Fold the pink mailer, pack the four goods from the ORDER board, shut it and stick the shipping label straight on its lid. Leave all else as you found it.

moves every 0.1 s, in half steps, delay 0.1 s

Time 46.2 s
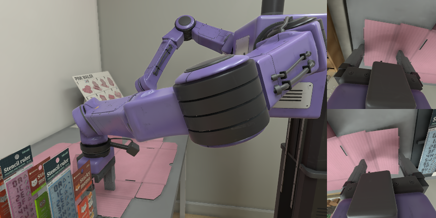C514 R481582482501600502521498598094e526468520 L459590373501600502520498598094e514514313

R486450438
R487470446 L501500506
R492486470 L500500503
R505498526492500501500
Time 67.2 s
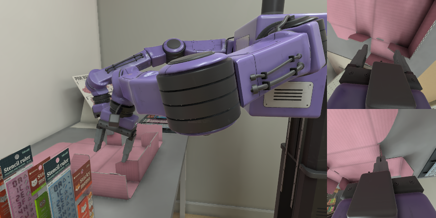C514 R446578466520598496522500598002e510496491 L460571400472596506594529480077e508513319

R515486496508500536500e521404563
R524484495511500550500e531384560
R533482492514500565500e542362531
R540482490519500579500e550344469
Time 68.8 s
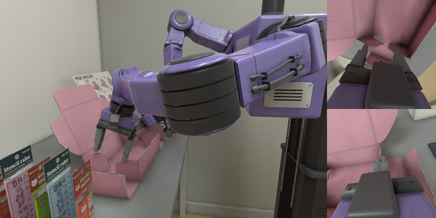C514 R465574462418553519523500597002e515473494 L460571400472596506593529479076e508513319

hold
hold
hold
L497518500497502488507
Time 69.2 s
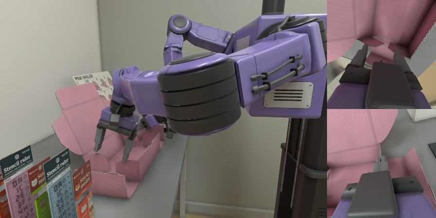C514 R465574462417553519523500597002e515474494 L460570400472596506593529480076e508513319

L492522504495506476500e481508529
L495528504493506472500e480512535
L496526502494504478500
L501522498
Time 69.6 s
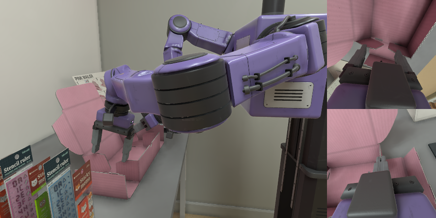C514 R465574462417553519523500597002e515473494 L459572401484599504596517477083e505513324

R495504496501498498523 L502518497499500494500
L502520497
R497504498499500494513 L505522496500500497496
R510508497494502478500e508500543 L509524494498500496500
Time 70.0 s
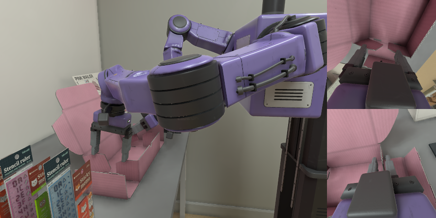C514 R464575461417553519522500598029e515474494 L459572401487599504596514476083e505513324

R522512497489502457504e518486560 L512526494497500490490
R531516495485502442500e524476565 L518528493495500484500
R532518494483502435500 L515530493495500479487
R530520490483502433500 L516532495493500475500
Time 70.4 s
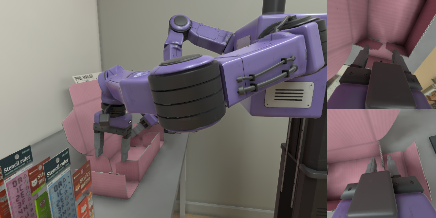C514 R469577461433572516523500597033e518471503 L461573400492600502597509476058e504513325

R524522491483502433500 L509528494494500478495
R523526489483500433500e506510529 L508528496495500484500
R519528491481500434497e498534536
R519530491481500434500e493556537
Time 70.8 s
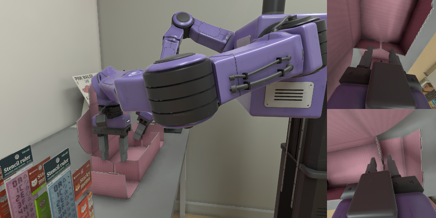C514 R474580460466594509524499597033e519471508 L463574400502600500597498476048e503513327

R518530493482500437500
R512522494486498455500
R506512495492498474500
hold
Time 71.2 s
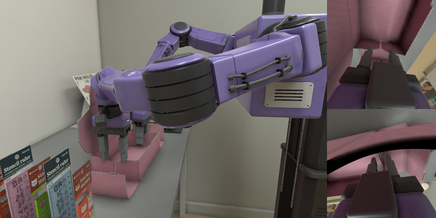C514 R477585459498600501524500597030e518480512 L463574400502600499597498476048e503513327

hold
hold
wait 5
R494502501
hold
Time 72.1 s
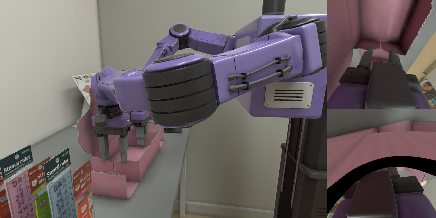C514 R477585459500600500524500597030e518480512 L463574400502600500597498476048e503513327

hold
R496504499
hold
hold
hold
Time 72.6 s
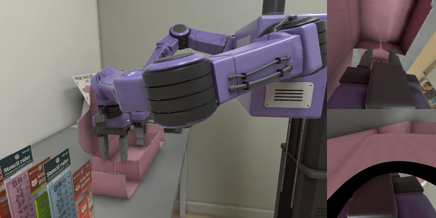C514 R477585459500600500524500597030e518480512 L463574400502600500597498476048e503513327

R497516500500500500490
R497528500500500500486
R497534500
R497526500
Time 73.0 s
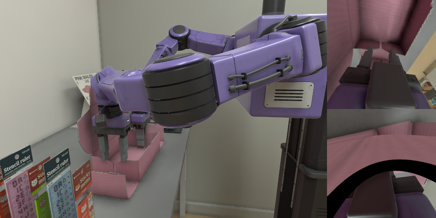C514 R477588459500600500524500597016e517482511 L463574400502600500597498476048e503513327

R497516500
R497508500500500500484
hold
hold
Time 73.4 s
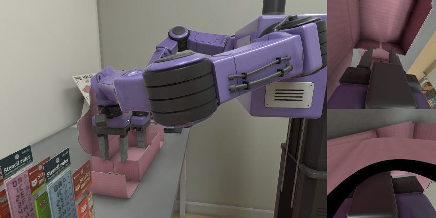C514 R477590459500600500524500597006e517482511 L463574400502600500597498476048e503513327

hold
R498508499
R498514499
R498520499 L502520497500498497505
R498522499 L505492494501486496500
L508466486500470493511
L501458481504450491500e507476480
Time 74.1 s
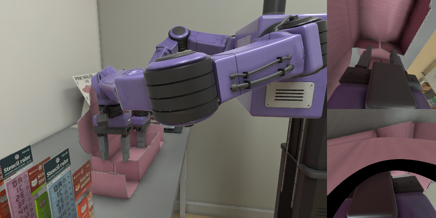C514 R477590459500600500524500597006e517482511 L464573399504600500598496483060e503511326

L494464481505434489507e509476477
L487482481505424489500e512484477
L483492480505420489507e513490479
Re498516503 L483496480505420489500
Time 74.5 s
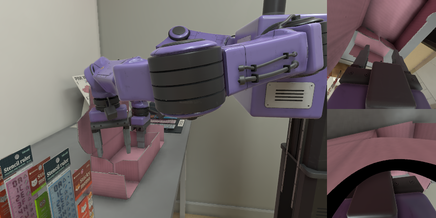C514 R477590459500600500524500597006e517482510 L463567396508600505598492518074e504508323

L484498481507420488507
L484500481507420488500
L483498480505420489506
L483498480505420489500
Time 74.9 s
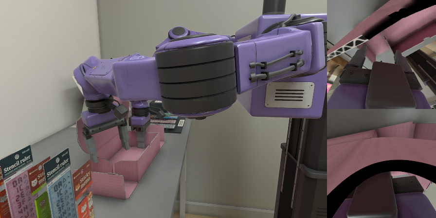C514 R477590459500600500524500597006e517483511 L461566392510599514574484565087e507506318

L483498480505420489507e518490476
L481498481507420490500e522496474
R498522503 L481498481507424490500e519496477
L487500488505446494500e513498485
